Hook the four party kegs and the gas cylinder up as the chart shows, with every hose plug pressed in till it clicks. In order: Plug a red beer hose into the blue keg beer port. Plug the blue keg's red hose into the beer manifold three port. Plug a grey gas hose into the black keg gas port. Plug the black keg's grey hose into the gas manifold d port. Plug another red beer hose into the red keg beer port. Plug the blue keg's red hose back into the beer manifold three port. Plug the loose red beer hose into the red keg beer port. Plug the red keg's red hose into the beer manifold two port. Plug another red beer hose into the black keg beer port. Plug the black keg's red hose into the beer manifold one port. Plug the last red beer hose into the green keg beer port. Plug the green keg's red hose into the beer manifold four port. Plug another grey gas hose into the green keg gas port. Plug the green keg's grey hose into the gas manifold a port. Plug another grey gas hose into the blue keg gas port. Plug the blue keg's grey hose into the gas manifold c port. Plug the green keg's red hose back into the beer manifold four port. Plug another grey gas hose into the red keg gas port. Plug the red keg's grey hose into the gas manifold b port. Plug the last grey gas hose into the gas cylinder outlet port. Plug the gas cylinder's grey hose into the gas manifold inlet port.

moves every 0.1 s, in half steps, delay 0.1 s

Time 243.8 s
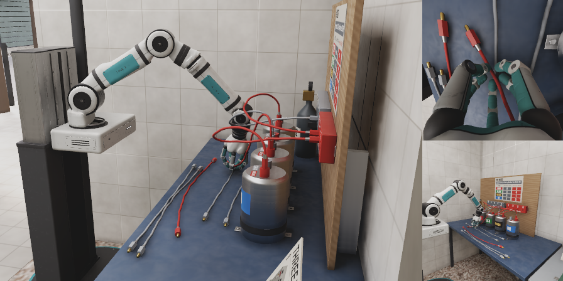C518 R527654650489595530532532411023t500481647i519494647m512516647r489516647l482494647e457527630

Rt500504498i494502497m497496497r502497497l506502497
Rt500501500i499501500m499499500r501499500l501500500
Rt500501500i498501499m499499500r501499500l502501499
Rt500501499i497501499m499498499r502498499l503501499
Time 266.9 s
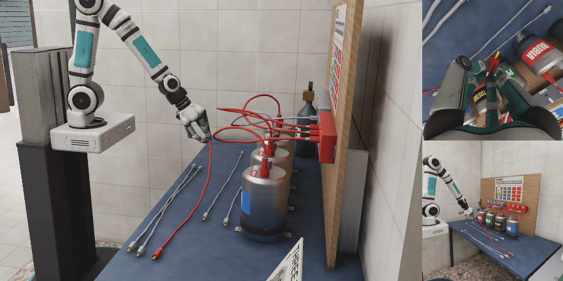C518 R501616628561579500577441475008t500473646i512497652m503501648r494503650l483490647e395490629

R527454387468472470500
R527458400473470465500
R543472435476466468500
R564488472477464472500
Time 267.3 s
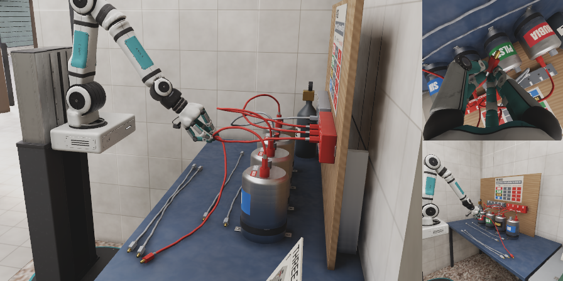C518 R507607605578563501562422508008t500474646i511497652m502501648r494503650l483489647e395491626

R570494494474474476500t500521489i458513469m479474475r526470472l529516479
R566492501470486476500t500522488i456513467m478473473r527469470l530516477
R561484506469492474500t500523488i455514465m477471471r528468468l531517476
R563480505469492474500t500523487m477471470
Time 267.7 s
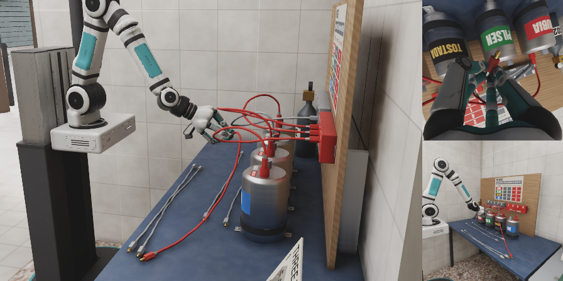C518 R522604602588548507542417536008t500474646i512497652m502501648r494503650l483489647e409494620

R563476505468492477500
R561474506468492477500
R560472504467492475500
R560472504469492474500
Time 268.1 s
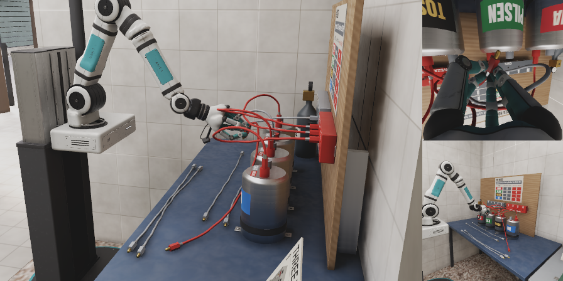C518 R537599603595532503525422557008t500474646i511497652m502501648r494503650l483489646e418497619

R560472504469490474500
R560476504467490475500
R557480502471492478500
R550484503475494482500
